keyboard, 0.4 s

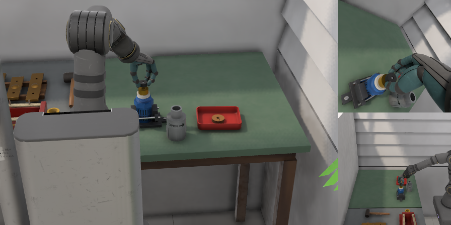R -81 798 1429, -2 100 0, 81 2 58, 17, tips 13 25 104, 21 55 105, 5 54 104. Base. Camera 935, 0 53 85, 100 1 0

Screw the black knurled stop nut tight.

> d1 e50 x15
